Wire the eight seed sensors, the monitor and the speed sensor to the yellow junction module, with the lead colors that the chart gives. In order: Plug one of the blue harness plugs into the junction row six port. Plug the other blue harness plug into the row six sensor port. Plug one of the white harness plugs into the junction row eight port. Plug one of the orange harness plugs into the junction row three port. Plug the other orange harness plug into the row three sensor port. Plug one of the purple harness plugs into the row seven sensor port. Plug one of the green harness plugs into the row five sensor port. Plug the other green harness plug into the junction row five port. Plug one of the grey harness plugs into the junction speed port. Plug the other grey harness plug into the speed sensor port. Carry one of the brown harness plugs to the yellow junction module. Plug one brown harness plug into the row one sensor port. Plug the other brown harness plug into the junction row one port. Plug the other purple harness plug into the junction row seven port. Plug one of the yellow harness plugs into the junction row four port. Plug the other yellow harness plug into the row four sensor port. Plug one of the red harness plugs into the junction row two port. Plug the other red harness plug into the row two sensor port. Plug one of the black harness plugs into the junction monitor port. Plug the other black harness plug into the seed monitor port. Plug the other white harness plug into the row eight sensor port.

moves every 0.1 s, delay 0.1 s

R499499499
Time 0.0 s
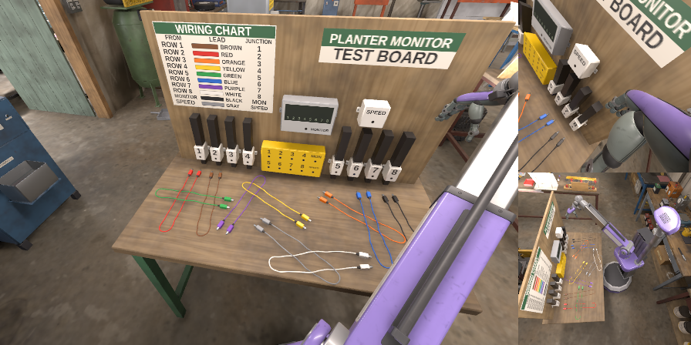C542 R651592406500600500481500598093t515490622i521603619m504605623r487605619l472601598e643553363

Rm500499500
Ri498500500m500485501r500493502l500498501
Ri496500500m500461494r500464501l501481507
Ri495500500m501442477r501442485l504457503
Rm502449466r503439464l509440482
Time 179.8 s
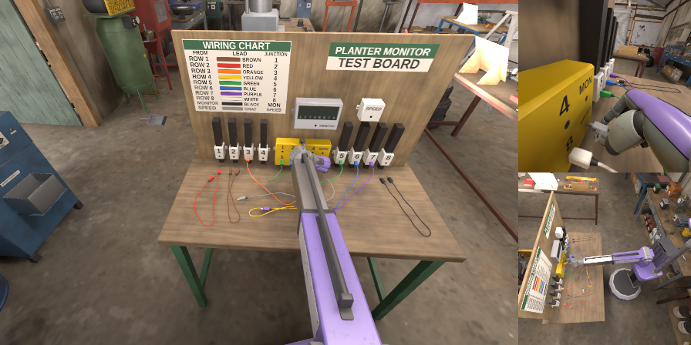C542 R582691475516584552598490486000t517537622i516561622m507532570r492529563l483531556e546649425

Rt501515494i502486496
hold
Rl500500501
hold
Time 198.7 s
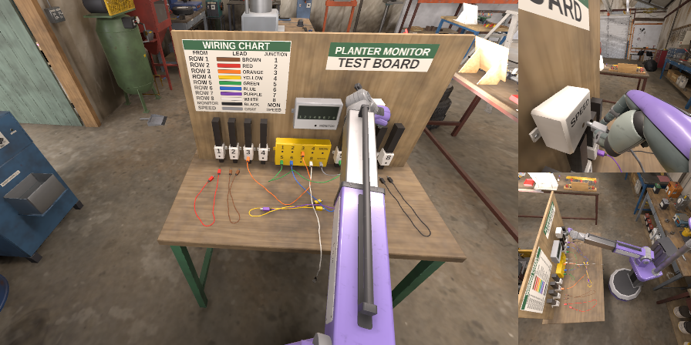C542 R625624471516579559599490487000t518536622i516561622m507532569r492528563l483531556e583593418

R498500499497497500500
R498500500497497500500
R499499502
R500498503
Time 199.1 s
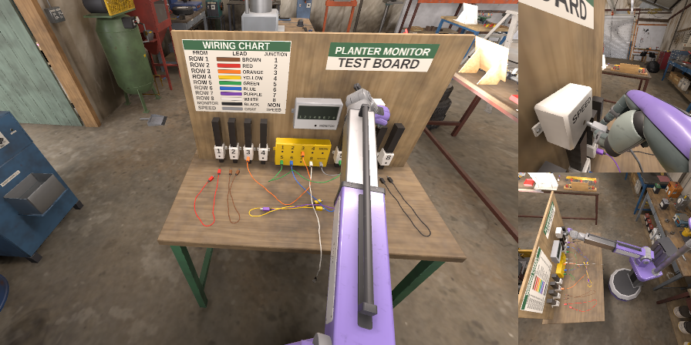C542 R624624471514581557599490490000t518536622i516561622m507532569r492528563l483531556e583593418

R500499504t499514495m500501501l501500501
R500499504
R500499504
R500499503t500515494i502487496
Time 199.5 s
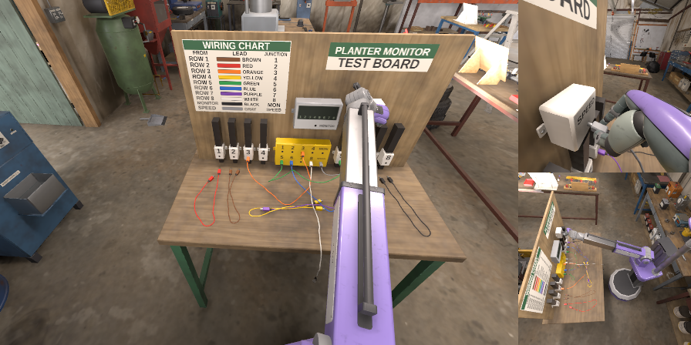C542 R624624474514581557599490490000t516536622i516561622m507533570r492528563l483531556e583592421

R500499502t502519492i503483495r499501500
Rt503522490i504479493
Rt504524488i505474490
Rt504527486i505469487r500500499
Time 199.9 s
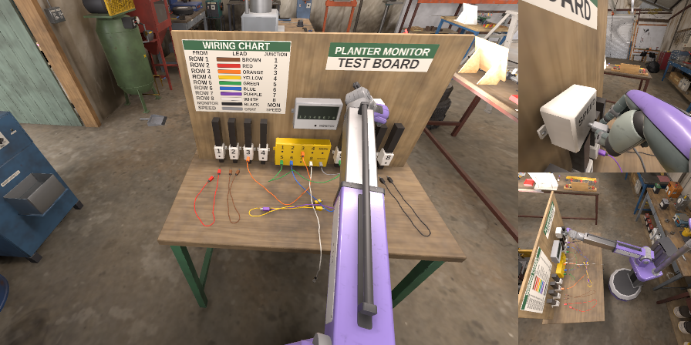C542 R624624474514581557599490490000t516538621i518562622m507533570r492529564l483531556e583592421

Rt504529484i505466485
Rt504530483
R499500502500501500500
R499500503500503500500
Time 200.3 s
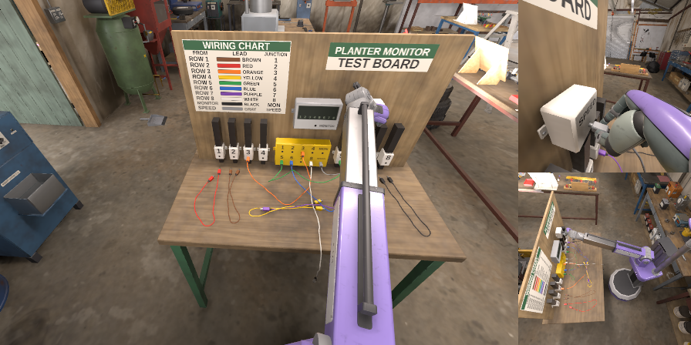C542 R624624474514581557599490490000t516538621i516561622m507533570r492529564l483531556e583592421

R499500505500504501500
R499500506501504502500
R499500506501504504500
R499500506501504505500t507528484
